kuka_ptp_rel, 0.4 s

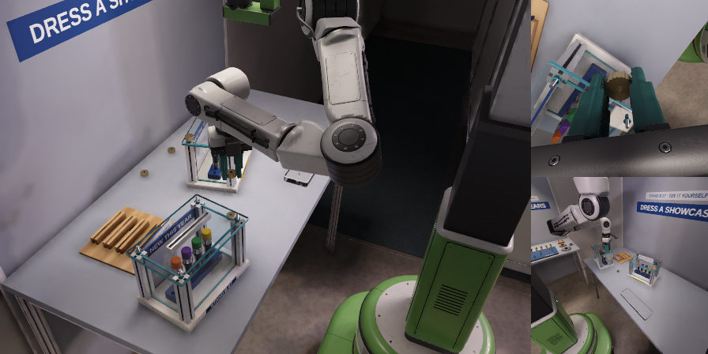R joints -123 71 108 137 -64 -92 -146, 479 187 231, 1 0 -100, -78 -63 0, 24. Torso joints 568. Base. Camera 37 965 906, 32 -72 -61, -91 -42 1

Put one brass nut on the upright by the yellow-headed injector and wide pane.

PTP_REL {A1 -13.15, A2 1.42, A3 -1.31, A4 -7.10, A5 -2.29, A6 2.98, A7 -1.21}
GRIP(0.1)
